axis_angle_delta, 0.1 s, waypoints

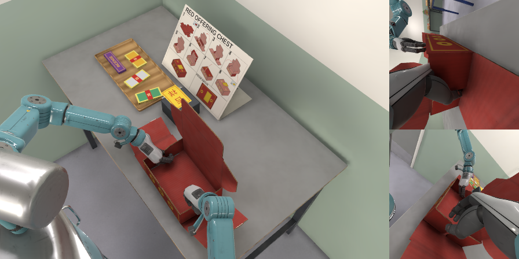R 465 -63 101, 0 1 -100, 13 99 1, 17, tips 15 32 123, 22 63 125, 4 64 125. L 533 186 22, 65 -6 -75, 10 100 0, 0, tips 18 -41 123, 21 -53 124, 5 -53 122. Base. Camera 207 -404 1173, 35 45 -83, 78 -62 -1

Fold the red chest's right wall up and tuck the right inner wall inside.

right position: 0.6 -2.4 3.5; rotation: 0.75 0.08 -0.66 6.6; gripper: 2.8; thumb: 0.0 -0.8 0.1; index: 0.0 0.7 0.0; middle: 0.0 0.6 0.0
left position: 0.0 0.1 -0.5; rotation: 0.06 -0.97 -0.23 0.6; gripper: 0.1; thumb: 0.4 -2.5 -1.2; index: -0.1 1.2 -0.5; middle: 0.1 1.1 -0.6
base: 0.0 0.0 0.0
